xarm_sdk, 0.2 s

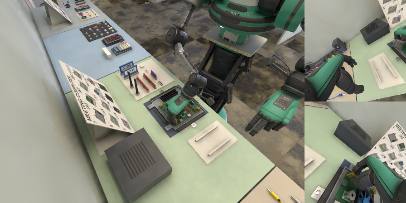R 510 55 36, 8 -3 -100, 98 -16 8, 3, tips 15 37 124, 23 55 125, 6 54 125, -10 43 56, -22 41 51. L 413 329 212, 0 -1 -100, -100 1 0, 68, tips 16 -5 125, 23 -88 126, 6 -89 126, -10 -40 66, -21 -39 59. Base. Camera 846 295 703, -39 -47 -79, -72 69 -5
right.set_servo_cartesian([510.5, 55.4, 35.7, 175.3, 1.3, 80.9])
right.set_gripper_position(23)
right.move_thumb(15.1, 36.6, 124.1)
right.move_index(23.0, 54.7, 125.3)
right.move_middle(6.2, 53.6, 125.0)
right.move_ring(-10.4, 43.0, 55.9)
right.move_little(-21.8, 41.5, 51.3)
left.set_servo_cartesian([412.8, 328.6, 212.3, -179.7, -0.4, -90.7])
left.set_gripper_position(605)
left.move_thumb(15.5, -5.1, 124.6)
left.move_index(23.4, -88.2, 125.6)
left.move_middle(6.4, -88.8, 125.7)
left.move_ring(-9.8, -40.2, 66.1)
left.move_little(-20.9, -38.8, 59.4)
base.move(0.0, 0.0, 0.0)

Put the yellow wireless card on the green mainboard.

right.set_servo_cartesian([510.5, 55.5, 35.0, 175.2, 1.2, 80.8])
right.set_gripper_position(46)
right.move_thumb(15.1, 35.1, 124.2)
right.move_index(23.1, 57.0, 125.3)
right.move_middle(6.2, 56.0, 124.9)
right.move_ring(-10.6, 43.3, 55.6)
right.move_little(-21.2, 41.1, 51.8)
left.set_servo_cartesian([412.9, 328.6, 212.2, -179.7, -0.4, -90.7])
left.set_gripper_position(604)
left.move_thumb(15.4, -5.0, 124.6)
left.move_index(23.4, -88.4, 125.6)
left.move_middle(6.4, -89.0, 125.8)
left.move_ring(-9.9, -40.2, 66.2)
left.move_little(-21.0, -38.9, 58.9)
base.move(0.0, 0.1, 0.0)
